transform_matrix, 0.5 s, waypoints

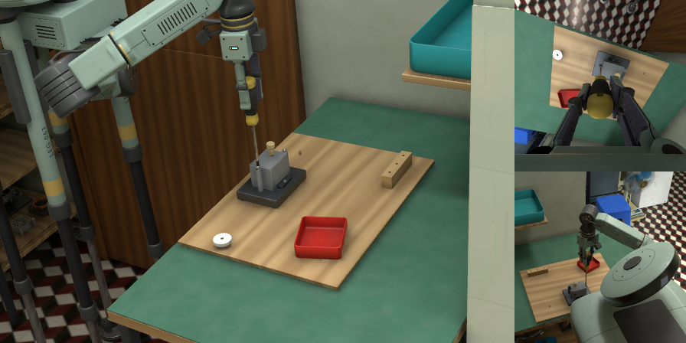R 627 -44 260, 0 0 -100, -27 96 0, 31. Base. Camera 1503 -1283 1008, -49 70 -52, 85 52 -11
matrix: -0.961 -0.275 0.001 0.627 -0.275 0.961 0.004 -0.044 -0.002 0.003 -1.000 0.260; gripper: 0.031
base: 0.000 0.000 0.000

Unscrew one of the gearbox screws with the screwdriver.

matrix: -0.998 -0.057 0.002 0.627 -0.057 0.998 -0.001 -0.044 -0.002 -0.001 -1.000 0.268; gripper: 0.000
